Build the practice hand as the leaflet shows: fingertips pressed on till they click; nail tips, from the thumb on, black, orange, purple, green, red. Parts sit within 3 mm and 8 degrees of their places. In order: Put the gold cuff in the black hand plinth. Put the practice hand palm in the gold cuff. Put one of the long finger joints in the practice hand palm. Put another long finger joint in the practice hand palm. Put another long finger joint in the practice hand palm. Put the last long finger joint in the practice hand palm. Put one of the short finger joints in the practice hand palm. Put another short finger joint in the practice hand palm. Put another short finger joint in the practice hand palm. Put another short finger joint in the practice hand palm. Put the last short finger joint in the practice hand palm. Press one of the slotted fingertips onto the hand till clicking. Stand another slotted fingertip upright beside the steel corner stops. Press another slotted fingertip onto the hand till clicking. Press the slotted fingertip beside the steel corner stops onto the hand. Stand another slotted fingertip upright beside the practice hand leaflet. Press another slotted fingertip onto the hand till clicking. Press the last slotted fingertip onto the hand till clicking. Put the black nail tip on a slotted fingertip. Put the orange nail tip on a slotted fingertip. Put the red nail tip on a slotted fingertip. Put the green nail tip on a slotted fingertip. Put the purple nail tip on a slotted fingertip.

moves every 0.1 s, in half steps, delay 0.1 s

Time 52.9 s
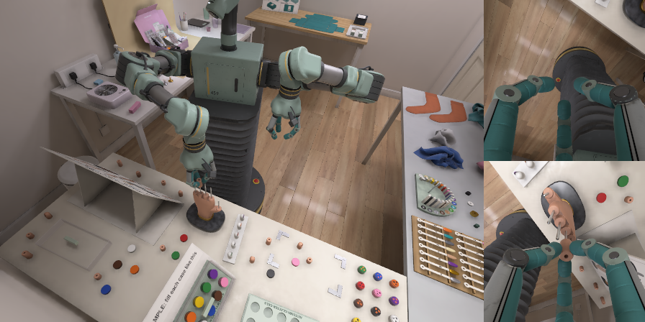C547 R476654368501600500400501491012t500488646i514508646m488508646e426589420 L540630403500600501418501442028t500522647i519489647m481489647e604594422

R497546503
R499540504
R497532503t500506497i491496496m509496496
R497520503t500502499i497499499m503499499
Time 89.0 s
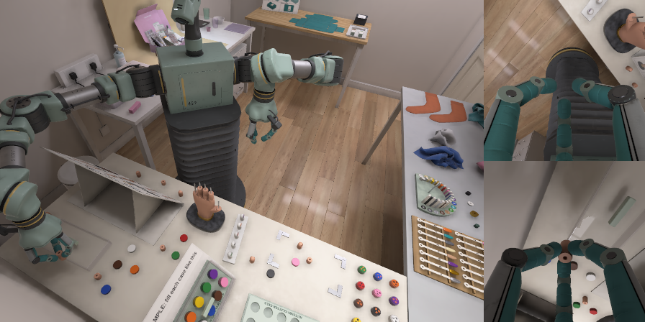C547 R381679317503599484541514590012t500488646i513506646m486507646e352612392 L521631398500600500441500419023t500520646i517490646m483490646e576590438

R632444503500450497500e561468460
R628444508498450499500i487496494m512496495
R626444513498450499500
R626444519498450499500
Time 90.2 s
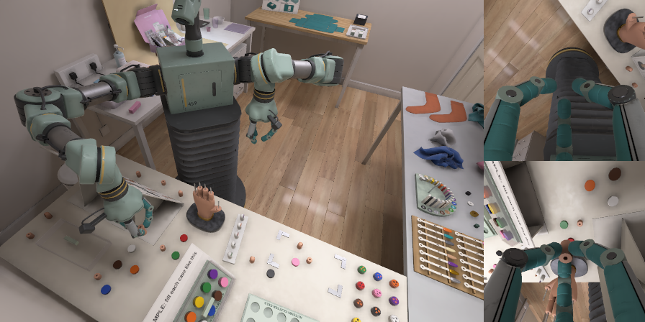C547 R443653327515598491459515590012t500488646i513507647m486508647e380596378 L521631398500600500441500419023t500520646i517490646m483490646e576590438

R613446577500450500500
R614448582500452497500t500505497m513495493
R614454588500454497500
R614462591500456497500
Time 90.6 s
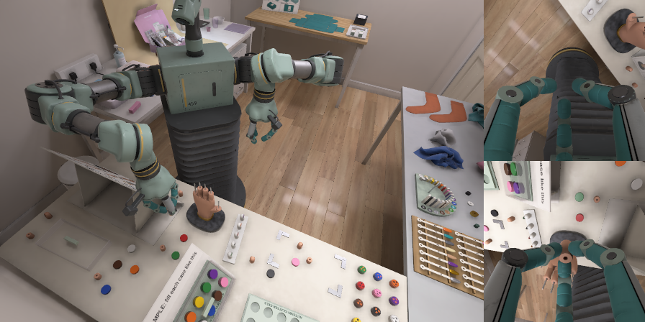C547 R461645339517598496435515575012t500488646i513507647m486508647e390590377 L522631398500600500441500419023t500520646i517490646m483490646e576590438

R613482590500458500500e585478494
R610508587500462500500
R597542578500464500500
R574576561501470498500
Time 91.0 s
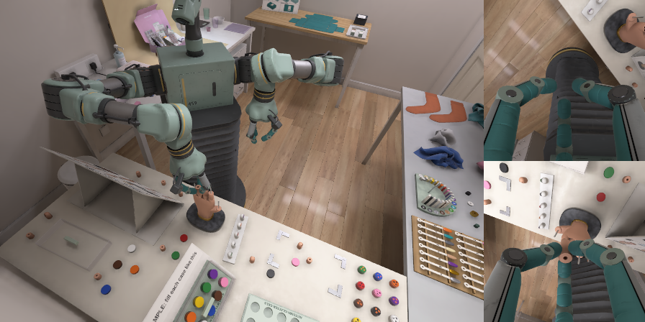C547 R480641353518598500419515557012t500488645i513507647m487508646e402586376 L522631398500600500441500419023t500520646i517490646m483490646e576590438

R548590542501476498500
R524582524500482497500
R510558513498488499500
R502530507
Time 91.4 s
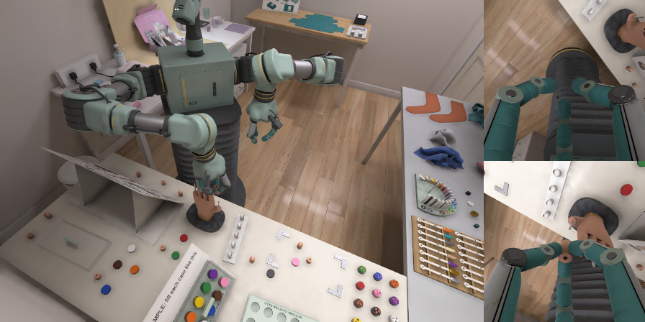C547 R490654361518598503412515544012t500488645i513507647m487508646e410593373 L522631398500600500441500419023t500520646i517490646m483490646e576590438

hold
hold
hold
R499498502
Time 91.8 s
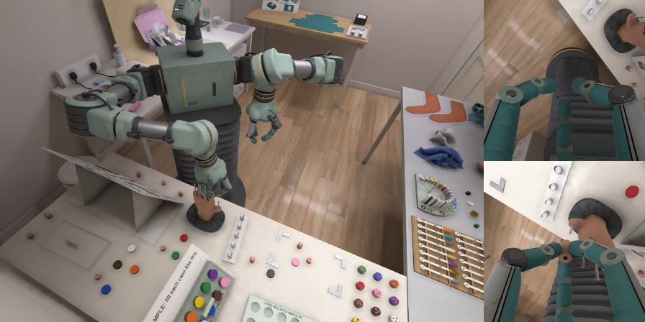C547 R491658362518598503411515542012t500488645i513507647m487508646e410595372 L522631398500600500441500419023t500520646i517490646m483490646e576590438

R499500502502500501500
R500502497501502508500t500505498i486496493m512496494
R502506494501504514500
R504508490500504518500
R505510491501504520500
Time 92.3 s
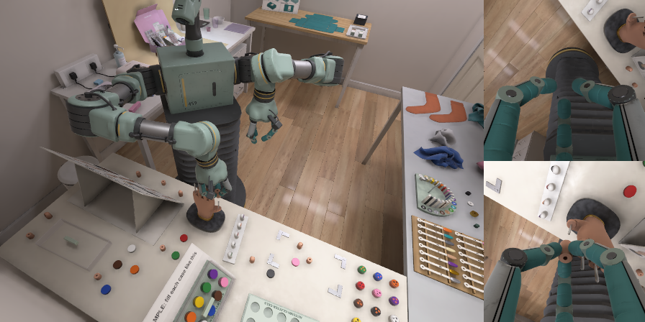C547 R490659361515599503410512543012t500488645i513507647m486508646e413595373 L522631398500600500441500419023t500520646i517490646m483490646e576590438

R502510494
R501512498501502508500
R497512500
R497514500
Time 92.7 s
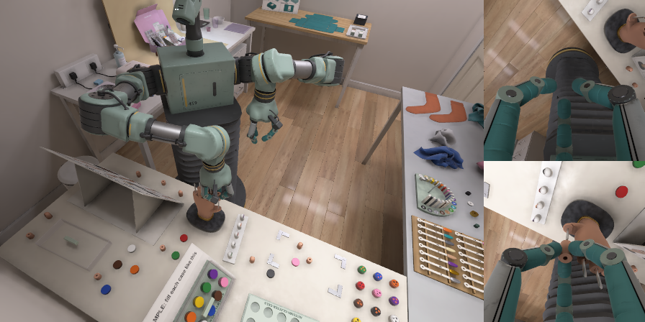C547 R491661360506600504410504544012t500488646i512507647m486508646e419594373 L522631398500600500441500419023t500520646i517490646m483490646e576590438

R499514502
R499514502
R500512503
R499510502
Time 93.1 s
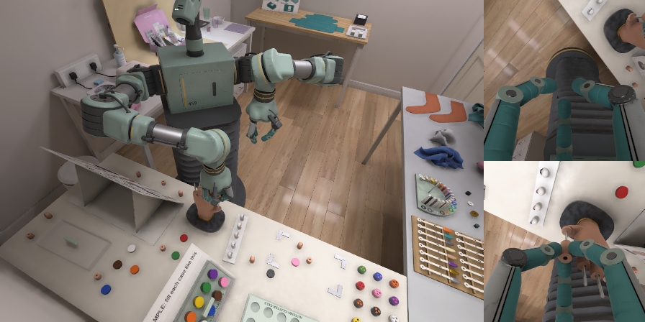C547 R491664360506600504411503545012t500488646i512507647m486508646e419595373 L522631398500600500441500419023t500520646i517490646m483490646e576590438

R497506503
hold
hold
Rt500504499m513496494
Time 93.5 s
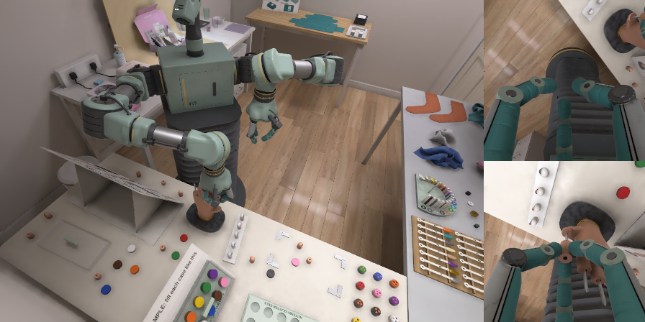C547 R491666360506600504411503545012t500488646i512507647m486508646e419596372 L522631398500600500441500419023t500520646i517490646m483490646e576590438

hold
hold
R499508502
R499520502
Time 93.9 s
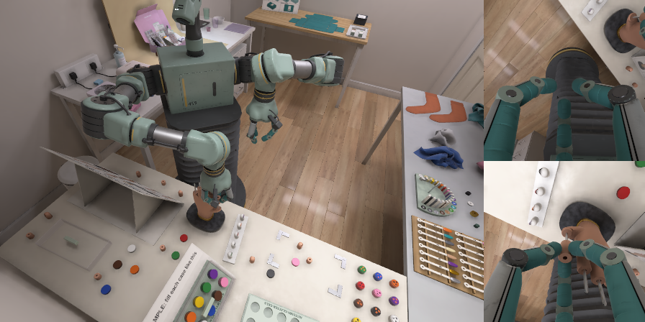C547 R491666360506600504411503545012t500488646i512507647m486508646e419596372 L522631398500600500441500419023t500520646i517490646m483490646e576590438

R499532502
R499536502
R499534502
R499530504t500503499i489496495m510497496
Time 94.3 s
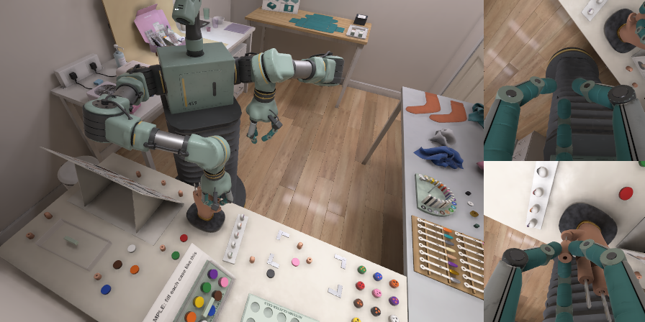C547 R491670360506600504411503545012t500488646i512507647m486508646e419599372 L522631398500600500441500419023t500520646i517490646m483490646e576590438

R499520504t500501500i496499499m503499499
Rt500499500i501500500m499500500
R499502502t500498500i502501500m498501500
Rt500496499i503502499m498502499
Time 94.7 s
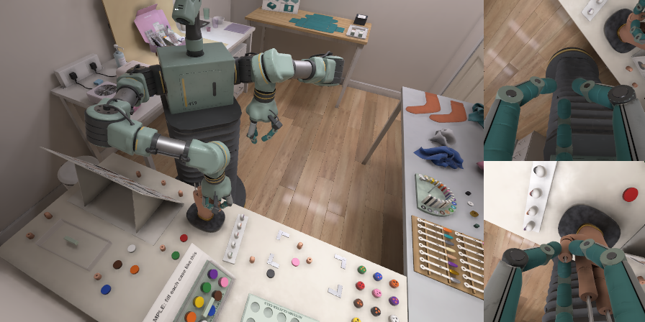C547 R491674360506600504411503545014t500487647i513507647m485508647e420602371 L522631398500600500441500419023t500520646i517490646m483490646e576590438

Rt500496500m497502500
Rt500497500i502502500m498501500
Rt500497500m500500501
R499494502t500495500i503502500m498501500
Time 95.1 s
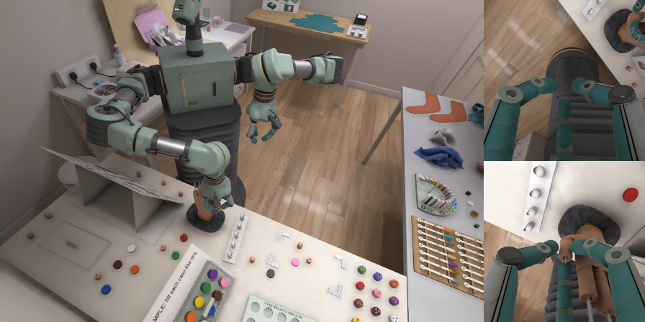C547 R491674360506600504411503545021t500483646i516509646m483510646e420602371 L522631398500600500441500419023t500520646i517490646m483490646e576590438

R499478502
R499454502
R500420503
R497390503
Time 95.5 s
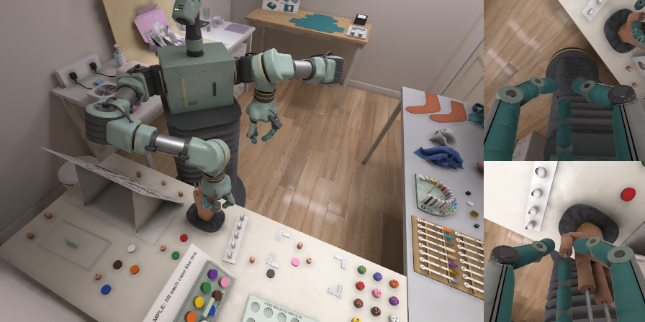C547 R491671360506600504411503545028t500478646i519511646m481511646e419600371 L522631398500600500441500419023t500520646i517490646m483490646e576590438

R493374499500502500500
R482374493500506500500
R459402480500514500500
R432438465500522500500
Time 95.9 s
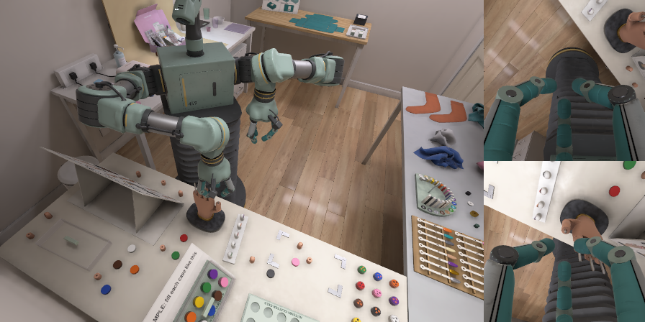C547 R490651359506600503411504546028t500478646i519511646m481511646e418589375 L522631398500600500441500419023t500520646i517490646m483490646e576590438

R407480449499532502500
R389510439499540502500
R379528432499548502500
R375534434499554502500
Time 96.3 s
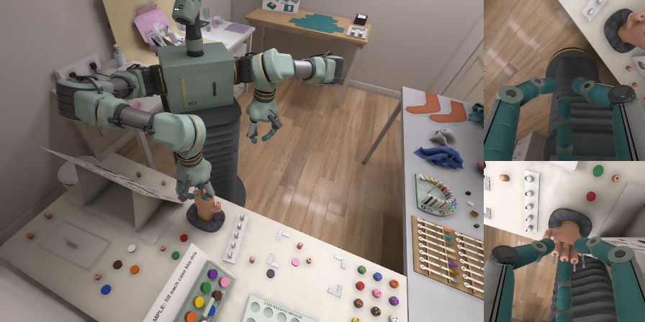C547 R475648350506600502421504562028t500478646i519511646m481511646e408586376 L522631398500600500441500419023t500520646i517490646m483490646e576590438

R373536436500560503500
R372536437500564503500
R371538441500566503500
R370538446500568503500
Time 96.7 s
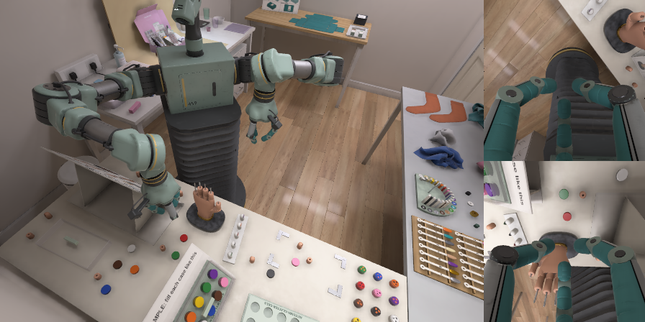C547 R454654339505600500446503584028t500478646i519511646m481511646e393591376 L522631398500600500441500419023t500520646i517490646m483490646e576590438

R366538453500572503500
R365538457500574503500
R364540465500576503500
R363540472500576503500
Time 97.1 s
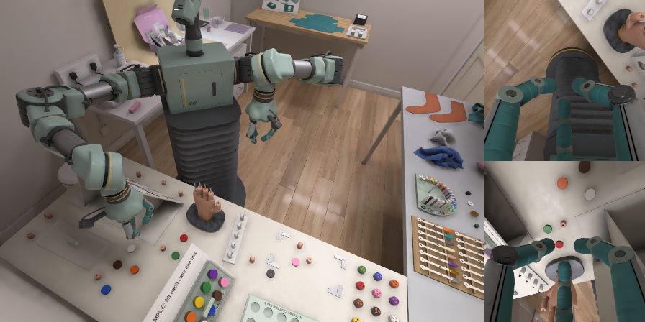C547 R433661330504600499484502599028t500478646i519511646m481511646e379596378 L521631398500600500441500419023t500520646i517490646m483490646e576590438

R362538479500576503500
R360538485500576503500
R360538490500576503500
R359538498502576501500
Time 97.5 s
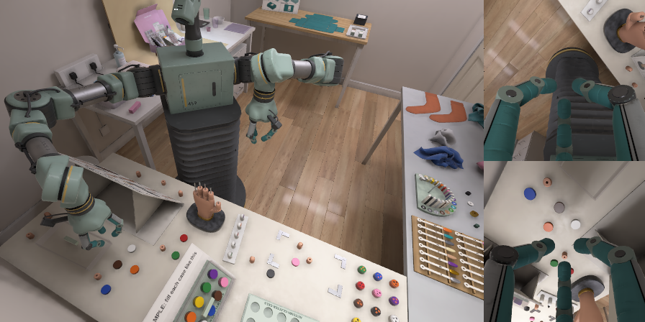C547 R410668326502600498527502596028t500478646i519511646m481511646e367602383 L521631398500600500441500419023t500520646i517490646m483490646e576590438

R360538503502574501500e442524537
R359538510502574501500e443524538
R361536517502570501500e445526540
R361536523502568501500
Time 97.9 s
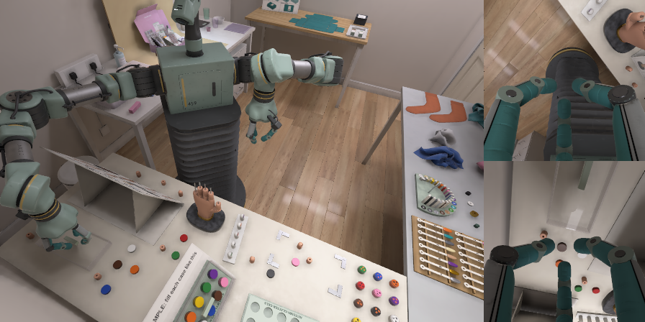C547 R386675326501600498565501576028t500478646i519511646m481511646e356606389 L521631398500600500441500419023t500520646i517490646m483490646e576590438

R362536529502566501500
R362538534502562501500
R363536540502558501500
R364536544502554501500
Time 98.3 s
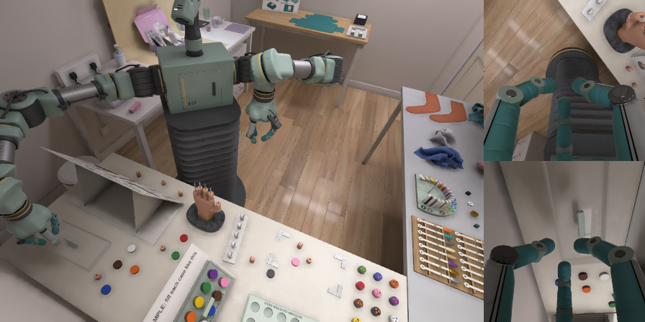C547 R363681330500600499588500548028t500478646i519511646m481511646e346612397 L521631398500600500441500419023t500520646i517490646m483490646e576590438

R366534548502548501500
R366536548502542501500
R372540548502532501500
R383544544500520500500
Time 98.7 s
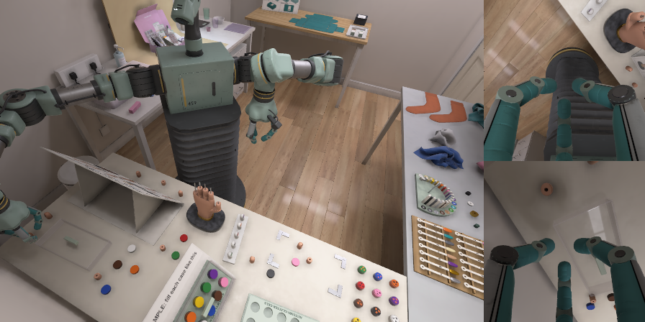C547 R341688337500600500597500522028t500478646i519511646m481511646e338617406 L521631398500600500441500419023t500520646i517490646m483490646e576590438

R413544533
R444540523
R474528512
hold
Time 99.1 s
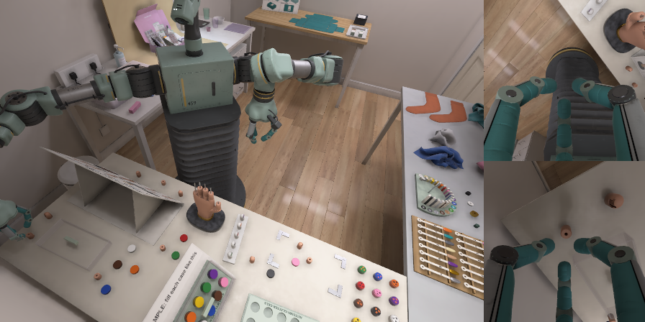C547 R327695342501600500599499516028t500478646i519511646m481511646e335620410 L521631398500600500441500419023t500520646i517490646m483490646e576590438

hold
hold
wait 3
R505494504
R506494505
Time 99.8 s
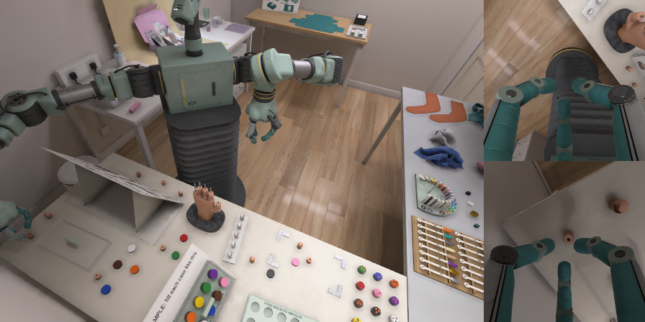C547 R326697342500600500599500516028t500478646i519511646m481511646e335621410 L521631398500600500441500419023t500520646i517490646m483490646e576590438

hold
hold
hold
R502508507
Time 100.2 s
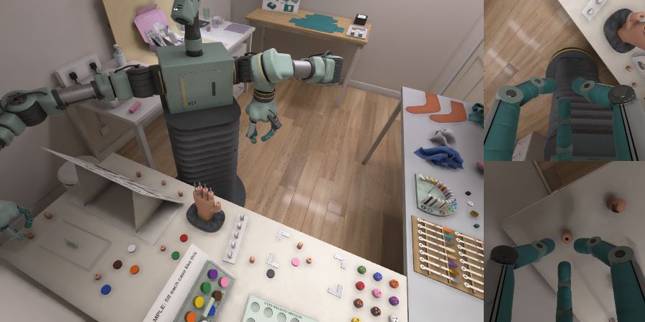C547 R327697342500600500599500516028t500478646i519511646m481511646e335621411 L521631398500600500441500419023t500520646i517490646m483490646e576590438

R504520511
R502532513
R502534510
R502532507
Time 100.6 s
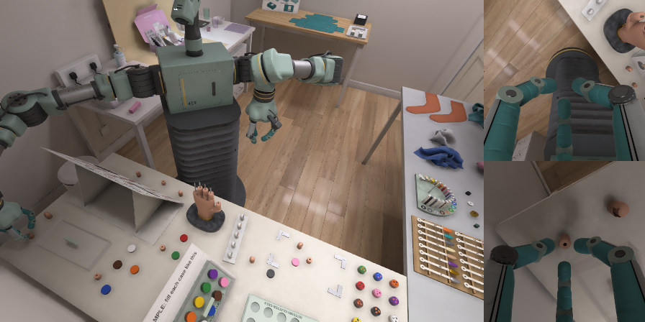C547 R327701343500600500599500516028t500478646i519511646m481511646e335622411 L521631398500600500441500419023t500520646i517490646m483490646e576590438

R503526503
R503518503
R502510501
R500504503
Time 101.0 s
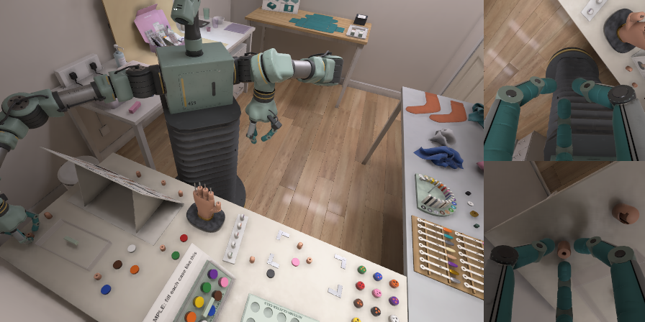C547 R327705343500600500599500516028t500478646i519511646m481511646e335623410 L521631398500600500441500419023t500520646i517490646m483490646e576590438

hold
hold
Rt500504500i497498500m503498500
Ri496498500m504498500
Rt500504500i496498500m504498500
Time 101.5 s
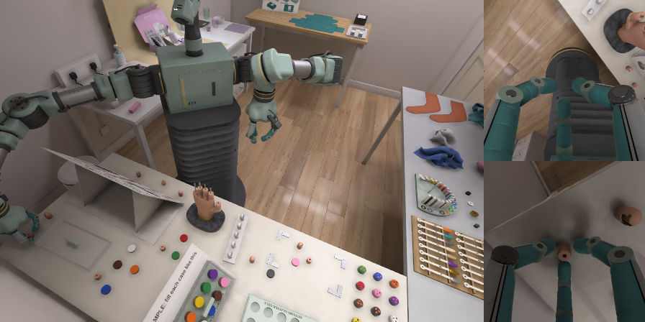C547 R327706343500600500599500516025t500480646i518510646m482511646e335623410 L521631398500600500441500419023t500520646i517490646m483490646e576590438

Rt500504500i496498500m504498500
Rt500504500i496498500m504497500
Rt500504500i496498500m504497500
Rt500505500i496497500m504497500
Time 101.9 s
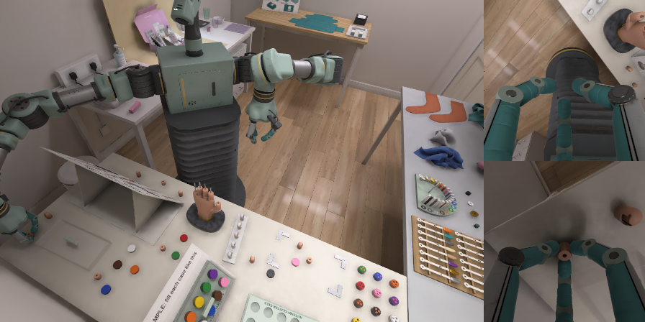C547 R327706343500600500599500516016t500484647i514508647m486508647e335623410 L521631398500600500441500419023t500520646i517490646m483490646e576590438

Rt500502499i497498498m503498498
Rt500505497i493496496m508496496
Rt500508495i489494493m512493493
R503494503i490494494m511494494
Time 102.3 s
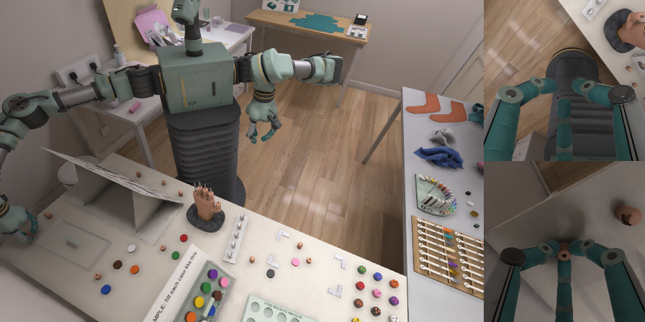C547 R327706343500600500599500516014t500485646i512507646m487508647e335623410 L521631398500600500441500419023t500520646i517490646m483490646e576590438

R503478503
R510456501500498500500
R529428494500492500500i491495495
R553408488500488500500t500506497i492496496m508494495
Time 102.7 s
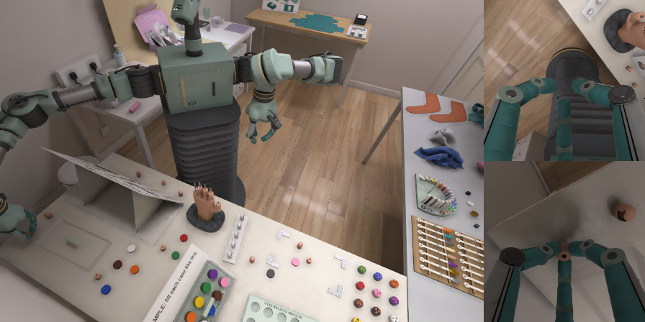C547 R328702343500600500599500517013t500486646i512507646m488508647e335623410 L521631398500600500441500419023t500520646i517490646m483490646e576590438

R581402480500482500500t500505498i494497497m507495496
R600404473502478501500e521466473
R615412467502476501500e531462458
R622420465500474500500e537458450
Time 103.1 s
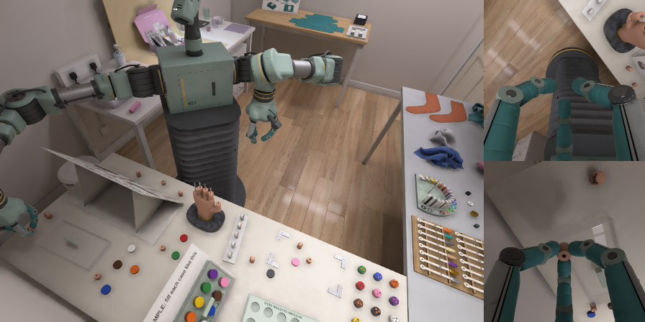C547 R340688339500600500596500527013t500485646i512507646m487507646e335619410 L521631398500600500441500419023t500520646i517490646m483490646e576590438

R625428468500472500500
R628430471500468500500
R630430475500466500500
R632430476500466500500
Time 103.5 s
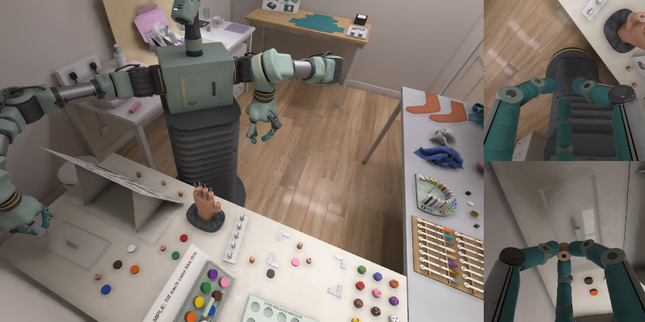C547 R361676334500600500591500542013t500485646i512507646m487507646e341612403 L521631398500600500441500419023t500520646i517490646m483490646e576590438

R632430482500466500500
R631430489500464500500
R632430497500462500500
R632428503500462497500
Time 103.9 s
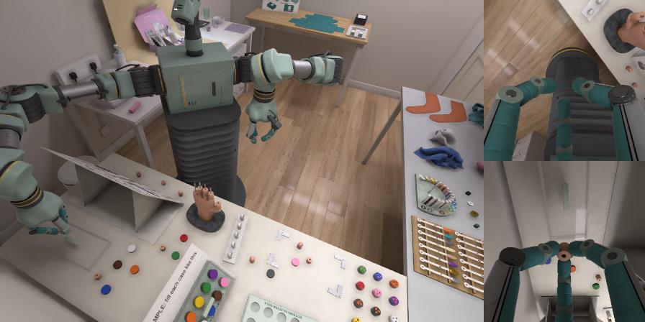C547 R382665330499600500580500559013t500485646i512507646m487507646e350606395 L521631398500600500441500419023t500520646i517490646m483490646e576590438

R631428510500462497500e568446461
R630428517500462500500e570446465
R629426524500462500500
R629426532500460500500
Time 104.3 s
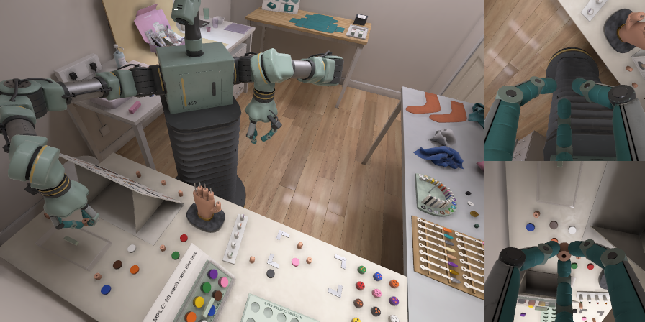C547 R404654332500600500566500575013t500485646i512507646m487507646e360597389 L521631398500600500441500419023t500520646i517490646m483490646e576590438

R626428540500460500500
R623428548500462500500
R620430556500462500500
R618430562501462498500
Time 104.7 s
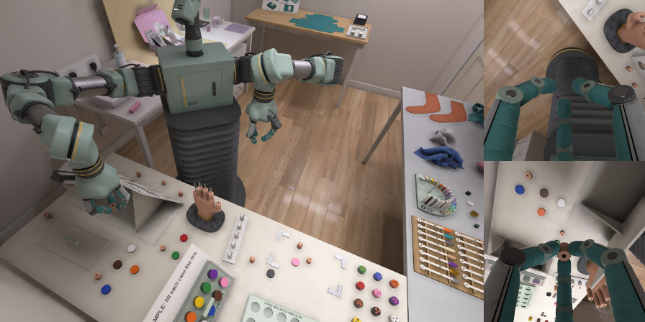C547 R424642338499600500547500588013t500485646i512507646m487507646e370589385 L521631398500600500441500419023t500520646i517490646m483490646e576590438

R614432570501464498500
R612434575501464498500
R611440580500466500500
R611448585500466500500
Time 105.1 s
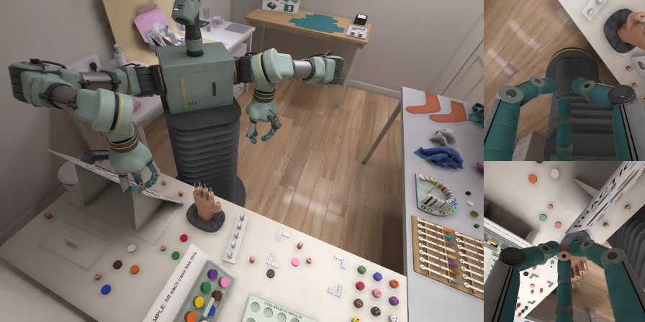C547 R443632349500600500528500596013t500485646i512507646m487507646e381582384 L521631398500600500441500419023t500520646i517490646m483490646e576590438

R611470588500470500500t500506497i495497498m507495496
R610496587501470498500
R598538576501472498500
R580574564501474498500
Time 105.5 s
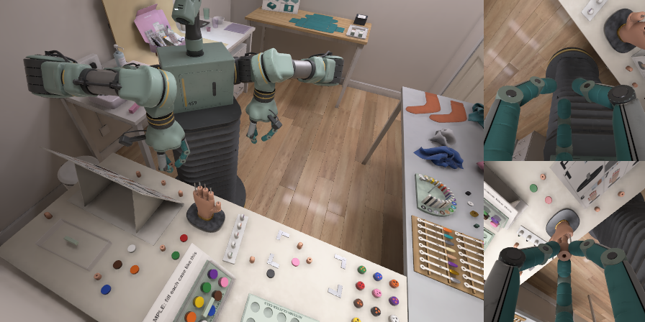C547 R461628363499600500511500599013t500485646i513507646m487507646e393576383 L522631398500600500441500419023t500520646i517490646m483490646e576590438

R555602547500478500500i493496496m508494495
R534614532500482500500t500507497
R518600518500486497500i492495496
R508578509500490497500
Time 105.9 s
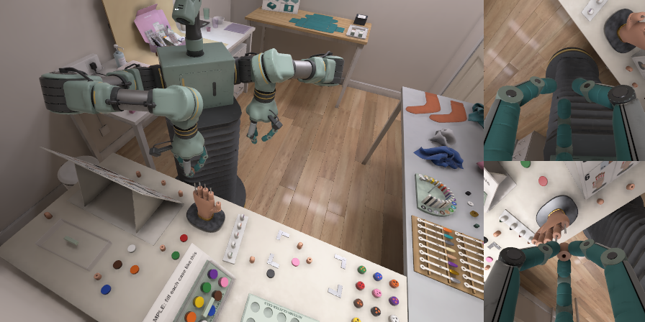C547 R470644370499600500498500600013t500485646i512507646m487507646e400583378 L522631398500600500441500419023t500520646i517490646m483490646e576590438

R502546507m509494495
R499522504500496500500
hold
hold
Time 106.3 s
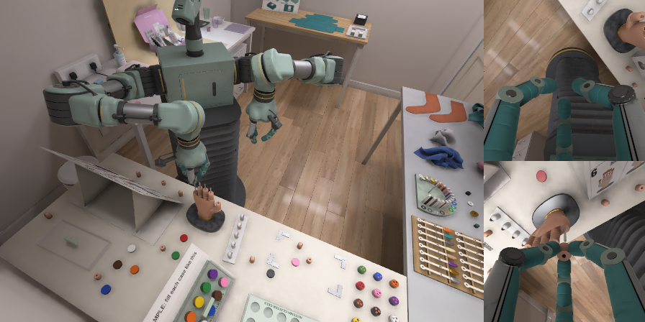C547 R471652370500600500495500600013t500485646i512507646m487507646e401590375 L522631398500600500441500419023t500520646i517490646m483490646e576590438

Rt500508496i491495495
Rm510493494
hold
hold
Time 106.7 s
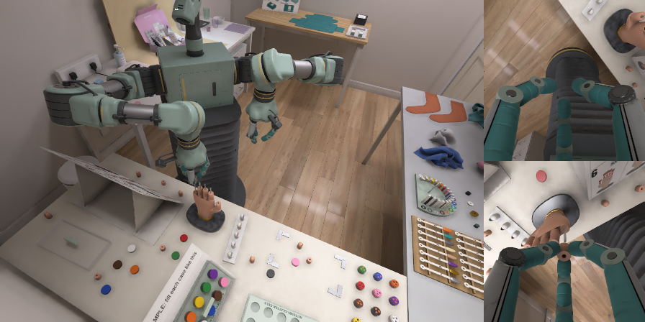C547 R471652370500600500494500600013t500485646i512507646m487507646e401590375 L522631398500600500441500419023t500520646i517490646m483490646e576590438

R499498502
R497498500
hold
hold
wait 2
